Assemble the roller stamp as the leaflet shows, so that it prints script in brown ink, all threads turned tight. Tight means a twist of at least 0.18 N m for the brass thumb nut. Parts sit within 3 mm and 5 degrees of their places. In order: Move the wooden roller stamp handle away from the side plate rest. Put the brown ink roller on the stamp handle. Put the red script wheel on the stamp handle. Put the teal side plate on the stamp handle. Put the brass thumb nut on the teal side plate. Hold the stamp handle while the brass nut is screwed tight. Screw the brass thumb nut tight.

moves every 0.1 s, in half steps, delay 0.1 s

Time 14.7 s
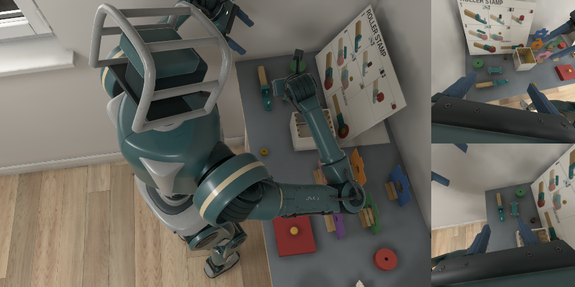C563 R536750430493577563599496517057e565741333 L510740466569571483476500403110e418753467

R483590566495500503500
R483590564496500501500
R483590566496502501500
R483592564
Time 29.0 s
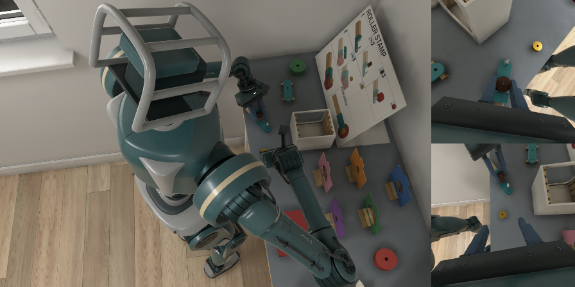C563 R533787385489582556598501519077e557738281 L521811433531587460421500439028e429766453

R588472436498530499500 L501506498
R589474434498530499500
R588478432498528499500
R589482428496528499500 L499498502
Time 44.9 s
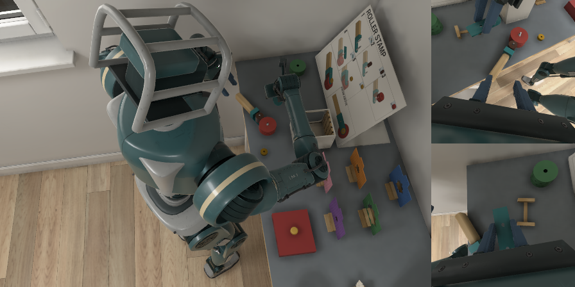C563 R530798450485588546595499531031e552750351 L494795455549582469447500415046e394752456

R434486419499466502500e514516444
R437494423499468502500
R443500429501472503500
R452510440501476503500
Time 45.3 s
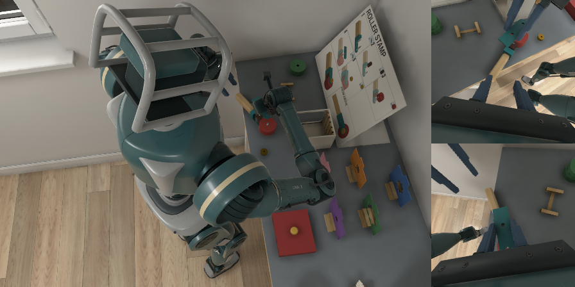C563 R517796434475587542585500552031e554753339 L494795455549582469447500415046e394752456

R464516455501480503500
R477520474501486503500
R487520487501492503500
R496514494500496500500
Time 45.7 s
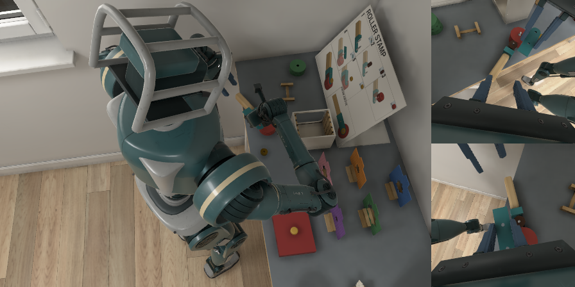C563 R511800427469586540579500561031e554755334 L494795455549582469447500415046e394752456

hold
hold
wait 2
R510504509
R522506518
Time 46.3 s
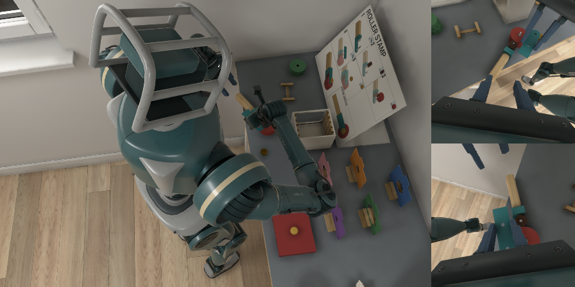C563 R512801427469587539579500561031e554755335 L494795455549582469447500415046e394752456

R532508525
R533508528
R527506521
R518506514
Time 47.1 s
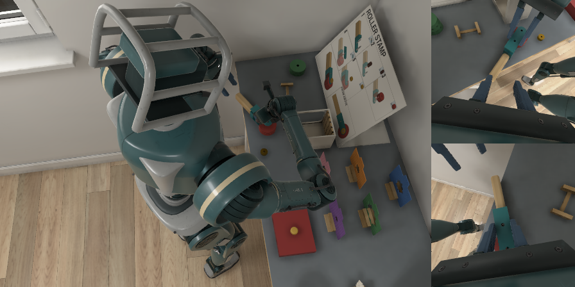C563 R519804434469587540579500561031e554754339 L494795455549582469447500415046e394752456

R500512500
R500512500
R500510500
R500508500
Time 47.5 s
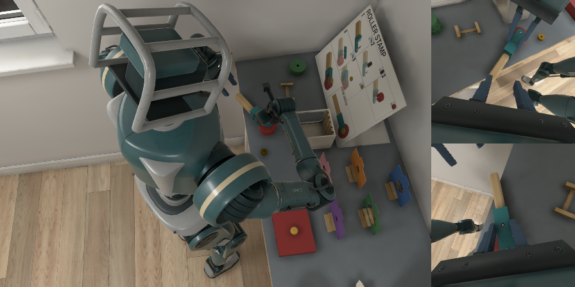C563 R519807434469587539579500561031e553754339 L494795455549582469447500415046e394752456

hold
hold
R500500500500500500515 L502488501500502500500
L506480502500508500500
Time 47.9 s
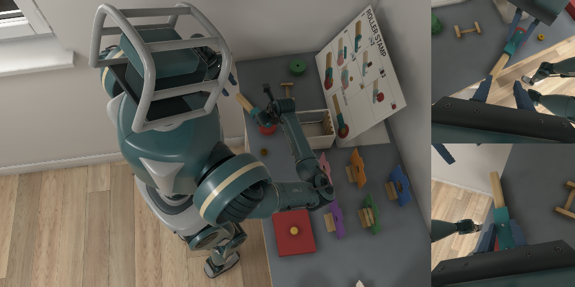C563 R519807434470587539579500561032e553755339 L494794455549582469446500416046e394752457

L513486504500518500500
R500498500 L519500506500526500500
R501484498 L525514508500530500500
R503468490498502499504 L525526508500530500506
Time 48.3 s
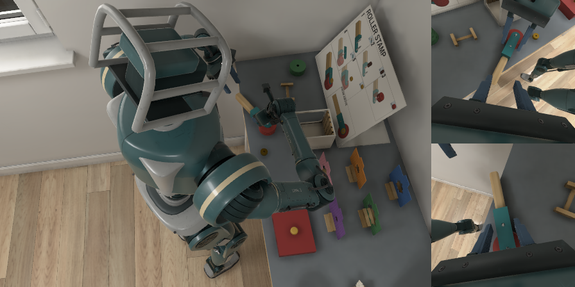C563 R519806433470587539579500561046e554754338 L498794456543582461433500426046e401753460

R506456475493504496500 L522530505498528499500
R510454457485508489500 L515528501499522497500
R508462437478512484500 L511524499501514498500
R507478422472514482500 L505520497502508501500
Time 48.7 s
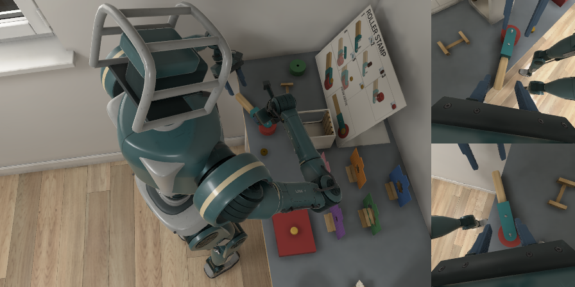C563 R521797425478592532582500557050e558750336 L502799456537581454422500438052e409756461

R507492416470514482500 L503512497
R505500415470514482500
R505508422471514484500
R503516434473512487500 L499500502
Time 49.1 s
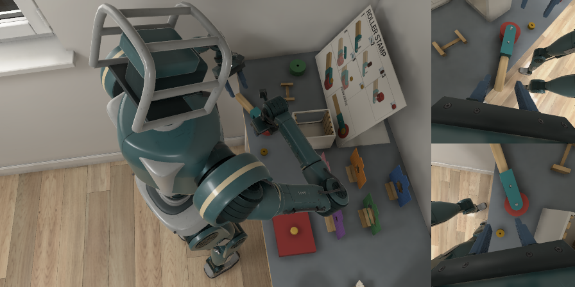C563 R522797408492599515588500548050e561748332 L502801456535581454421500439052e410756461

R504522451477510488500
R501524465480508489500
R501524479487504494500
R499522489492502498500
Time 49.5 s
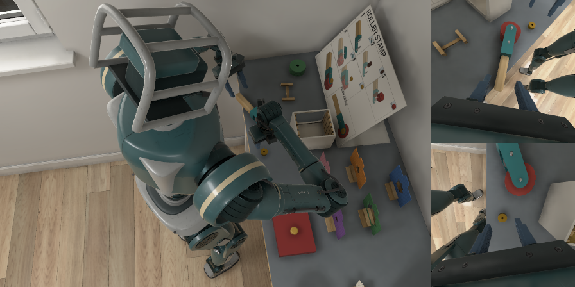C563 R523802399500600501590500543050e560749333 L502801456536581454421500439052e410756461

R501514498
R500506500
hold
hold
hold
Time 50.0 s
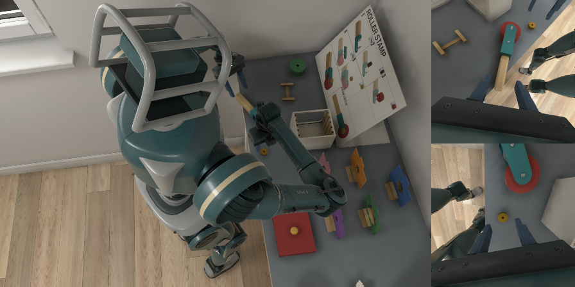C563 R523803399500600500591500542050e559750333 L502801456536581454421500439052e410756461

R500516500 L508514496498502499500
R498534499 L513530492
R498546499 L514542488
R500548500 L513546487
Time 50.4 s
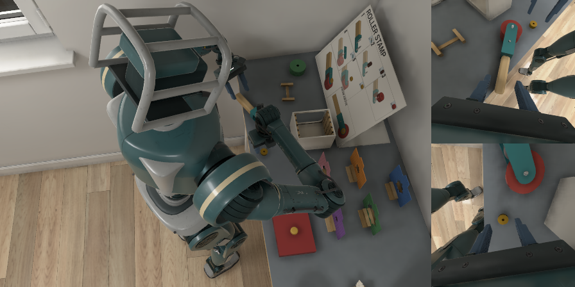C563 R522809399500600500591500542050e558751333 L504806455535581453420500440052e412758459

R501542498 L509540490
R499530497 L507530492
R499514502 L503514497
hold
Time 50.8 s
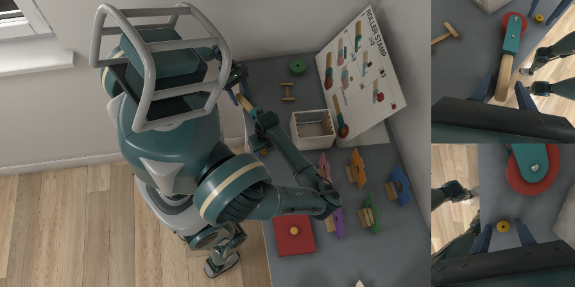C563 R522816399500600500591500542050e556753332 L506813453535581453420500440052e414761458

hold
R500498500500500500460 L500500500500500500460
R500498500500500500460 L500500500500500500460
R500500500500500500460 L500500500500500500460
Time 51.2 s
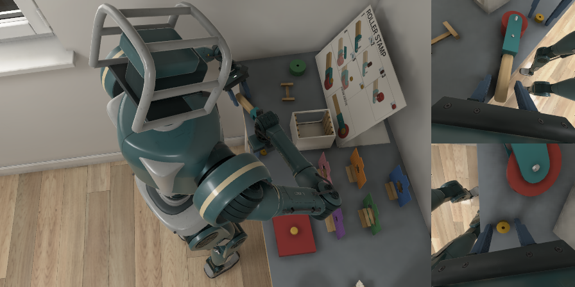C563 R522816399500600500591500542038e556753332 L506813453535581453420500440041e414761458

R500500500500500500462 L500500500500500500460
hold
hold
hold
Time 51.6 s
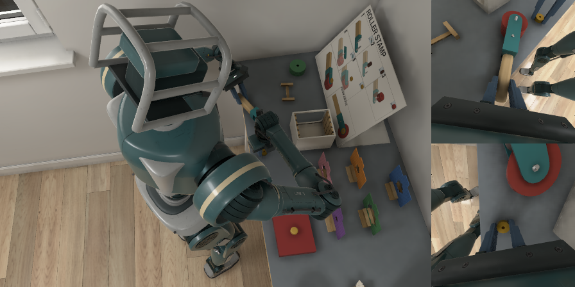C563 R522816399500600500591500542025e556753332 L506813453535581453420500440023e414761458

hold
R500486500
R501470504
R503452518500498500500
R504442533500494500500
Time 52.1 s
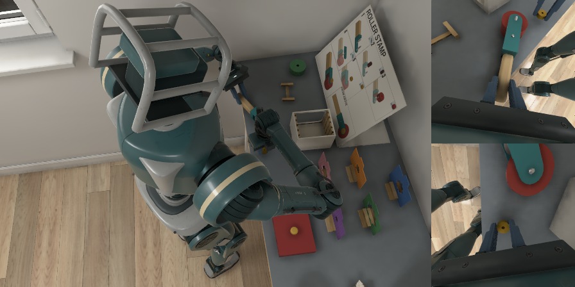C563 R523809402500600500590500543025e558752334 L506813453535581453420500440023e414761458

R508438553500490500500
R512442567500490500500
R511454571500490500500
R509462568500492500500
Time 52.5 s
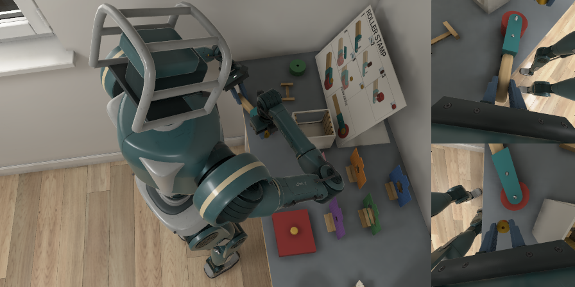C563 R525798413500600500587500549025e558746346 L506813453535581453420500440023e414761458

R509478558500492500500
R508490547502492501500
R505504531502494501500
R503512516503496499500
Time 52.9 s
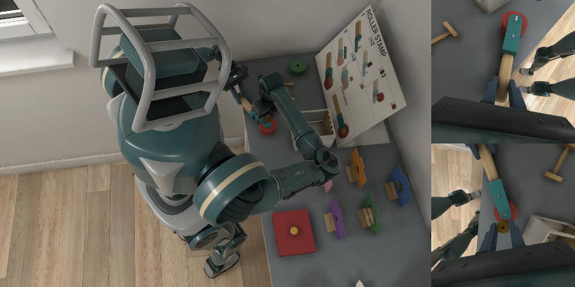C563 R526796423500600500584500554025e556743354 L506813453535581453420500440023e414761458

R501510504501498498500
R502504501
hold
R500500500
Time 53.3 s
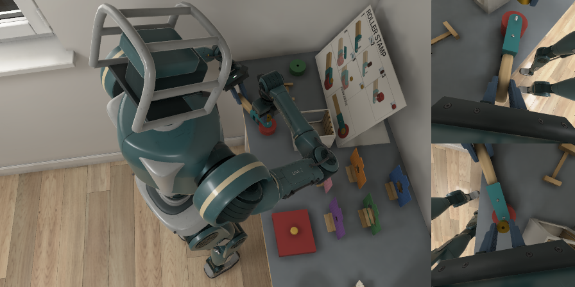C563 R526797424500600500584499554025e555743354 L506813453535581453420500440023e414761458

hold
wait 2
R502512501499500502500
R502522501
R502526501
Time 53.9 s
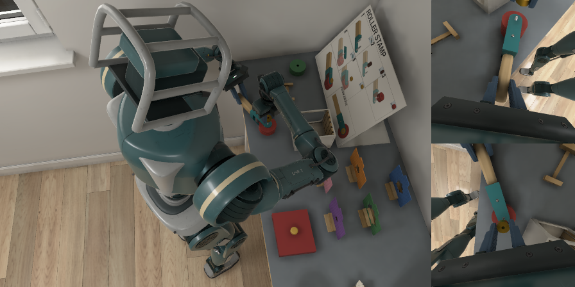C563 R526799424500600500584500554025e555744354 L506813453535581453420500440023e414761458

R500522500
R500520500
R500516500
R500512500
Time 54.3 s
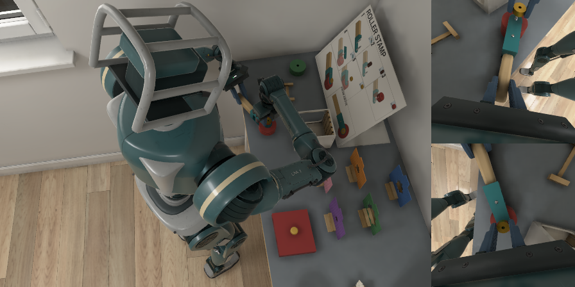C563 R526804424500600500584500554025e554745354 L506813453535581453420500440023e414761458

R500508500
R500506500
R500504500
R500504500
hold
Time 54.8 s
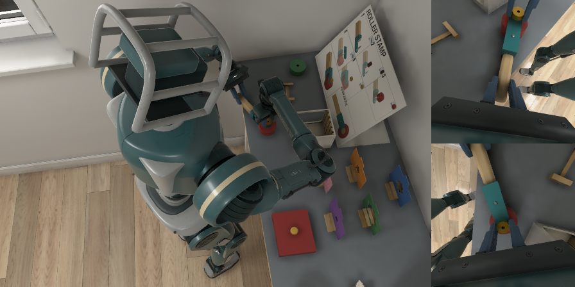C563 R526805424500600500584500554025e554746354 L506813453535581453420500440023e414761458

hold
R500504500500542500500e487518494
R500504500500586500500
R500504500500604500500
R500504500500606500500
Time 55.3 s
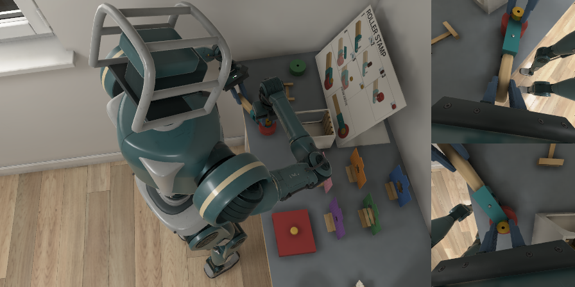C563 R527805424500600500600500510025e551750353 L506813453535581453420500440023e414760457

R498504499500608500500
R499506497500606500500e471534493
R499506497498606499500
R499506497498606499500e486516498
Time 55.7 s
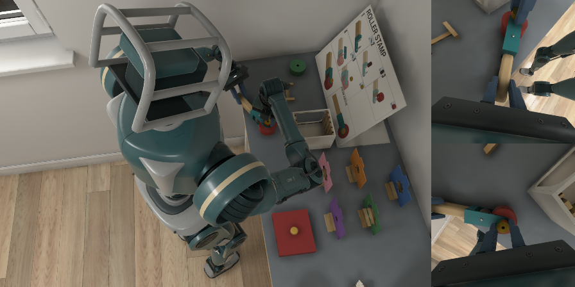C563 R527805424500600501578501438025e545756351 L506813453535581453420500440023e414760458

R498506499498606499500e502498501
R498506499499608497500e499500502
R498506499499608497500e496502501
R498504499498608499500e496502501 L500500500
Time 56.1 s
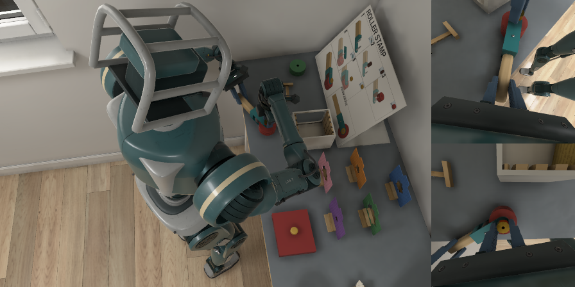C563 R527805424500600501513501401025e545756351 L505813453535581453420500440023e414761458

R498504499500608500500e498500499
R498504499500606500500e500500500
R498504499500606500500
R498506499498598499500
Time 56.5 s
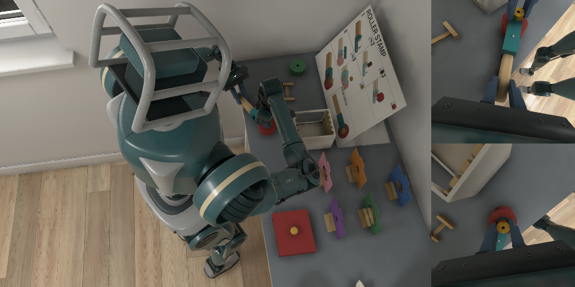C563 R527805424500600501440501420025e545756351 L505813453535581453420500440023e414760458

R498506499498564499500
R500506500500526500500
hold
hold
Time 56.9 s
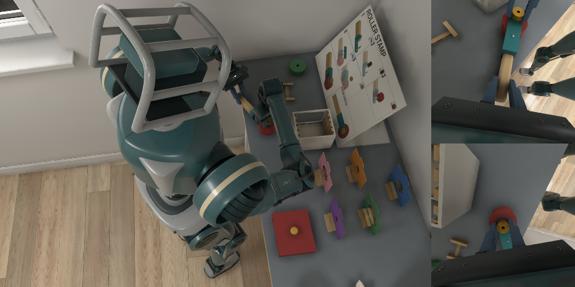C563 R527805424500600500420500440025e542758351 L505813453535581453420500440023e414760458

R500506500500500500519
hold
hold
hold
hold
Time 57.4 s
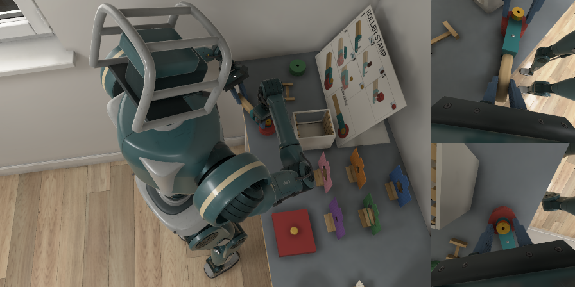C563 R527806424500600500420500439044e542759351 L505813453535581453420500440023e414760458

hold
R500498500500476500500
R500498500500432500500
R500500500500400500500
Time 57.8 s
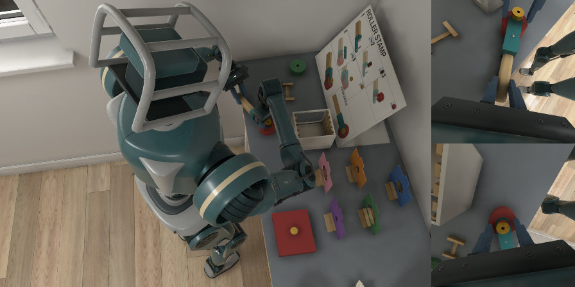C563 R526805424501600500436501423044e544757351 L505813453535581453420500440023e414760458

R500500500499390502500
R500500500499388502500
R502500501499388502500
R502498501500388500500
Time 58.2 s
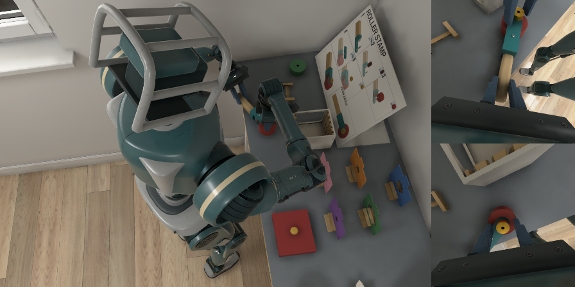C563 R526806424500600500512500401044e550750352 L505813453535581453420500440023e414760458

R499498502500388500500
R499500502499386502500
R500500500499388502500
R500500500501388503500
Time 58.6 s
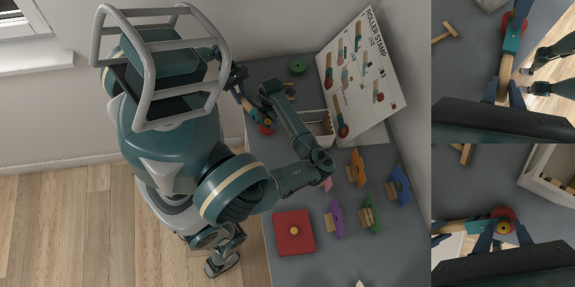C563 R526806424500600500580500441044e554744354 L505813453535581453420500440023e414760458

R500498500501386503500
R502498501500388500500
R500500500500390500500
R500500500499388502500
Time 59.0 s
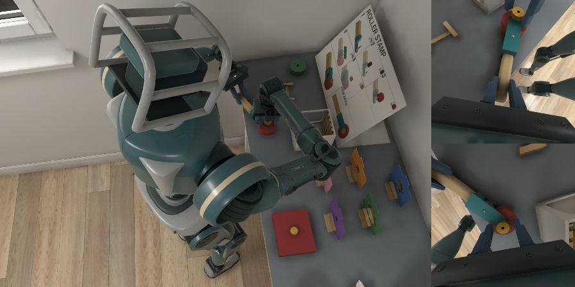C563 R526806424500600500598500519044e557738356 L505813453535581453420500440023e414760458

R500500500499388502500
R500498500500388500500
R500500500500386500500
R499500502499386502500
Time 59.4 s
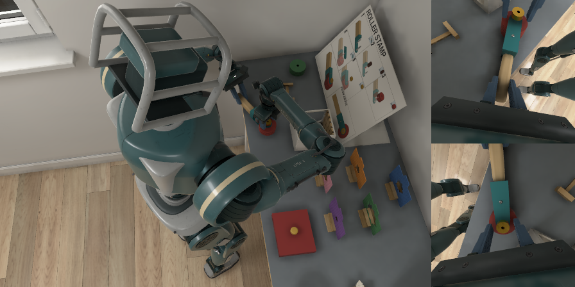C563 R527806424500600500544500590044e559733358 L505813453535581453420500440023e414760458

R500500500499388502500
R500500500499388502500
R500500500500386500500
R499498502500388500500
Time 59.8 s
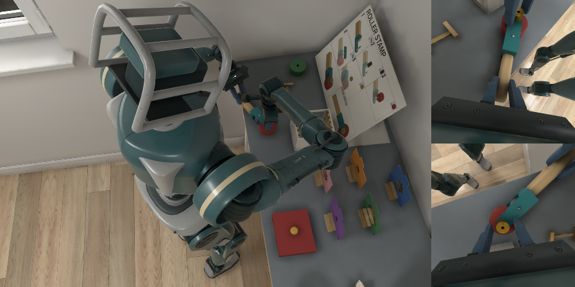C563 R527806424500600499474501597044e560729360 L505813453535581453420500440023e414760458

R500498500500388500500
R500500500499388502500
R500500500499386502500
R500500500500386500500
